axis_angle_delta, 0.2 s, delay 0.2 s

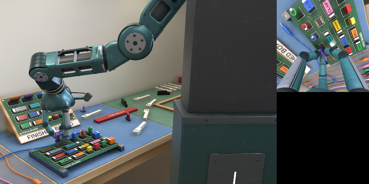R 186 423 54, 0 0 -100, -94 33 0, 1, tips 0 -6 151, 11 6 152, -6 4 151. Base. Camera -741 242 469, 96 -6 -28, -6 -100 2

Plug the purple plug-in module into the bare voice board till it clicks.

position: 0.1 0.0 -0.2; rotation: 0.82 -0.05 -0.56 0.3; gripper: 0.0; thumb: 0.0 0.7 -0.4; index: -1.1 -0.7 -0.7; middle: 1.0 -0.6 -0.6
base: 0.0 0.0 0.0
